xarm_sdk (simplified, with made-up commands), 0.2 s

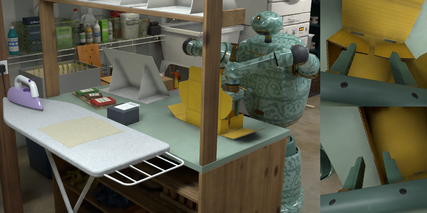R 486 29 943, 2 17 -99, 100 -8 0, 34. L 564 134 903, -1 -1 -100, 100 -3 -1, 61. Base. Camera 2170 1443 1614, -63 -71 -31, -75 66 0
right.set_servo_cartesian([485.7, 28.6, 942.9, 179.7, -9.9, 85.2])
right.set_gripper_position(260)
left.set_servo_cartesian([563.6, 133.7, 903.3, -179.2, 0.5, 88.2])
left.set_gripper_position(472)
base.move(0.0, 0.0, 0.0)

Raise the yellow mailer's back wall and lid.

right.set_servo_cartesian([490.4, -12.6, 966.0, 181.9, -11.5, 74.6])
left.set_servo_cartesian([563.6, 131.1, 898.1, -179.0, 0.5, 88.1])
left.set_gripper_position(469)
base.move(0.0, 0.1, 0.0)
